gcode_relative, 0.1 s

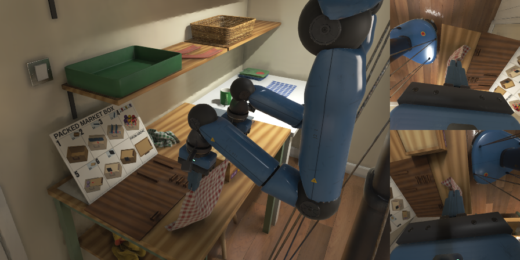R 359 -38 244, 12 0 -99, -99 1 -12, 2. L 366 198 244, 11 0 -99, 99 0 11, 2. Base. Camera 6 806 815, 44 -76 -48, -86 -51 0

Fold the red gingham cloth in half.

T1 G91 G1 X-3.9 Y-0.2 Z7.8 A0.0 B-1.5 C0.3 S3.3
T2 G91 G1 X-3.9 Y0.0 Z7.5 A-0.2 B-1.5 C-0.1 S4.9
